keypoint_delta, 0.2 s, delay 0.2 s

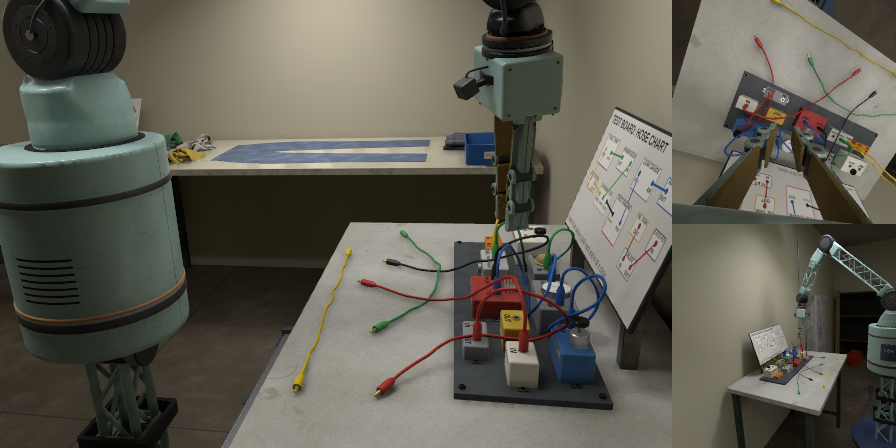R 256 267 849, 7 98 17, -10 -16 98, 30. Base. Camera 501, -2 31 95, 100 5 0

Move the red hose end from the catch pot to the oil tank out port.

R489506448524495526495492518
